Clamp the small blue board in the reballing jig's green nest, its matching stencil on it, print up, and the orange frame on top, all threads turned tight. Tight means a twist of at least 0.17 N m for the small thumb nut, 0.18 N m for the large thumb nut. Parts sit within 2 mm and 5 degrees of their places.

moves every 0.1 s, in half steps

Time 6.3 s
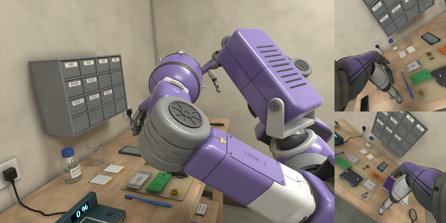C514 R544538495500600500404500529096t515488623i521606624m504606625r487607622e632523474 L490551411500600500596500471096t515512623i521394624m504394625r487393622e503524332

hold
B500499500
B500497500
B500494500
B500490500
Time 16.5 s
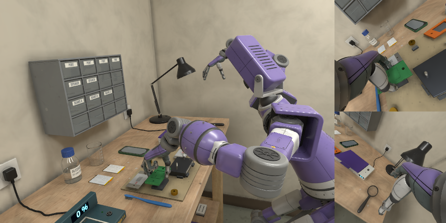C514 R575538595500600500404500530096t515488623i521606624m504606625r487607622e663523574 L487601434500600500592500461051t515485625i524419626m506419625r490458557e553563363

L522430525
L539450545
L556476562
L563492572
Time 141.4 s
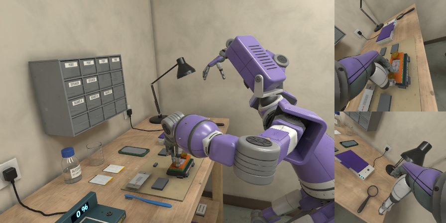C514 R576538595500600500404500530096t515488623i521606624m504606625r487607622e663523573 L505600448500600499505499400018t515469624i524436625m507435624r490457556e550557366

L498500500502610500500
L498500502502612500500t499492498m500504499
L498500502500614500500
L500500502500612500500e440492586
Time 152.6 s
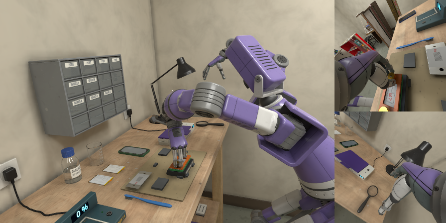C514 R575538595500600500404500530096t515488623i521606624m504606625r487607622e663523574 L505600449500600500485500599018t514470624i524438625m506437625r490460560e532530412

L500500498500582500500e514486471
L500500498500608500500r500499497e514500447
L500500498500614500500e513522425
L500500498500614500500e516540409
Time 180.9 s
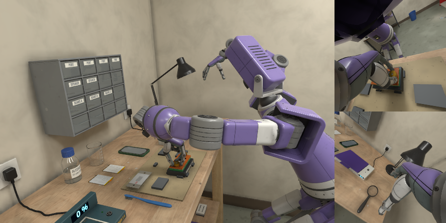C514 R575538595500600500404500530096t515488623i521606624m504606625r487607622e663523574 L504600451500600500400500490012t523467623i525432626m505449621r490458556e528551399

L503498492500478500500t500501500i500498500m500497500
L501498490500478500500t500501499i500498499m500496500e509498479
L501498492500478500500t499504500i500496500m500493501e509494481
L503498492498482500500t496509500i499494499m501483503r500501504
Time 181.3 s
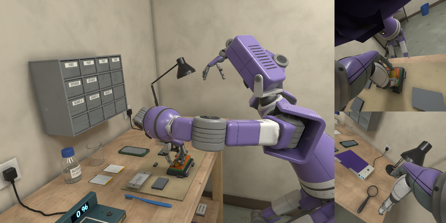C514 R575538595500600500404500530096t515488623i521606624m504606625r487607622e663523574 L504600450500600501403500477016t523469623i525429626m504447621r490458557e529550396

L503498492498484500500t494508501i499497500m501478504r500502506
L502500494500486500500i499501500m502479504r500502506
L500500500500490500500t496502501m502492502r500500505
L500500500500494500500m501502501
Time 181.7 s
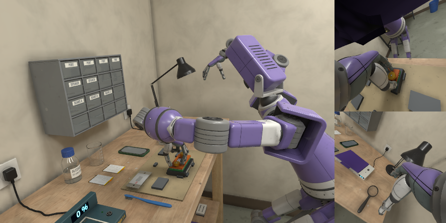C514 R575538595500600500404500530096t515488623i521606624m504606625r487607622e663523574 L505600449500600500406500467037t516478624i524428626m507424625r490460564e530551394

Lr500500502
Lm500504500
hold
hold
L500494500
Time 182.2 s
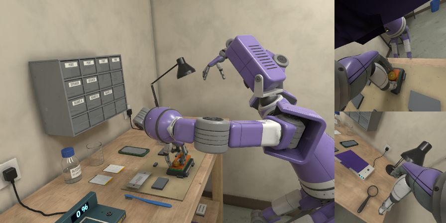C514 R575538595500600500404500530096t515488623i521606624m504606625r487607622e663523574 L504600449500600500406500466034t515478625i524428626m507429625r490460566e530551393

L500486500500498500500
L500470500500488500500
L498454496500476500500t500501500m500499500
L495446486500470500500t500507500i500494500m500493500e518478477
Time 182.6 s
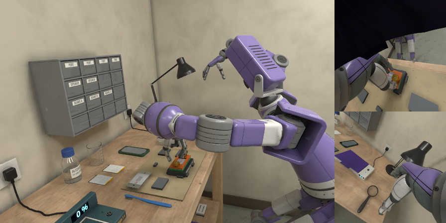C514 R575538595500600500404500530096t515488623i521606624m504606625r487607622e663523574 L504594449500600500409500458034t515478625i524428626m507428625r490460566e531549392

L492446476500466500500t500512500i500488500m500488500e522480470
L489450463500464500500t500511500m500489500e524484466
L485450451500462500500e527486462
L482454445500464500500
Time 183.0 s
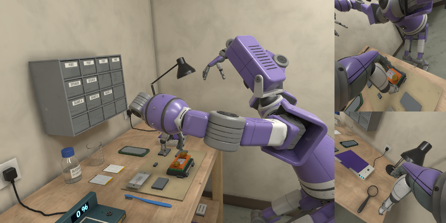C514 R575538595500600500404500530096t515488623i521606624m504606625r487607622e663523574 L502582442500600500423500436058t515489625i524417626m507416626r490460566e537545385

L482456445500464500500
L485464453500470500500t500501500
L489470461500476500500
L494482476500486500500e503508490
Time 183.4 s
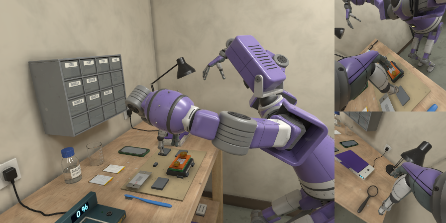C514 R575538595500600500404500530096t515488623i521606624m504606625r487607622e663523574 L499574431500600500441500419060t515491625i524416626m507416626r490460566e541544379

hold
hold
hold
hold
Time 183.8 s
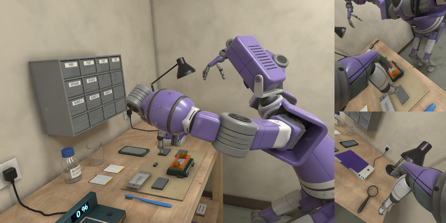C514 R575538595500600500404500530096t515488623i521606624m504606625r487607622e663523574 L499574430500600500442500419060t515491625i524416626m507416626r490460566e541545378

L500500500
hold
hold
hold
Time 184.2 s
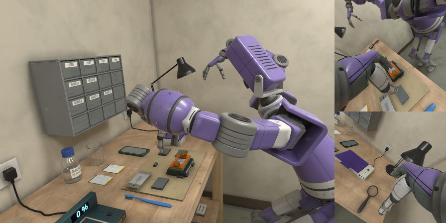C514 R575538595500600500404500530096t515488623i521606624m504606625r487607622e663523574 L499574430500600500442500419060t515491625i524416626m507416626r490460566e541545378

hold
hold
hold
hold
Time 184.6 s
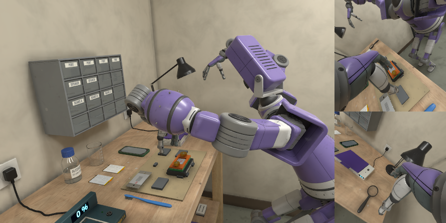C514 R575538595500600500404500530096t515488623i521606624m504606625r487607622e663523574 L499574430500600500442500419060t515491625i524416626m507416626r490460566e541545378

done
